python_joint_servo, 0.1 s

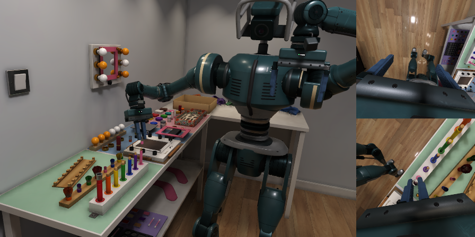R joints -37 56 41 123 84 -89 -50, 296 -399 163, 18 32 -93, 87 -49 0, 13. L joints 133 43 -102 107 -55 98 -117, 379 173 438, 0 0 -100, 0 -100 0, 110. Torso joints 457. Base. Camera 1166 226 556, -85 -45 -27, -48 88 5
right.servo_j([-0.644, 0.983, 0.719, 2.152, 1.468, -1.561, -0.869])
right.gripper.move(0.013)
left.servo_j([2.320, 0.754, -1.788, 1.860, -0.968, 1.715, -2.050])
left.gripper.move(0.110)
torso.move(0.457)
base.move(0.000, 0.000, 0.000)

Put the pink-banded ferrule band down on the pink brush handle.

right.servo_j([-0.645, 0.981, 0.711, 2.147, 1.462, -1.555, -0.874])
right.gripper.move(0.000)
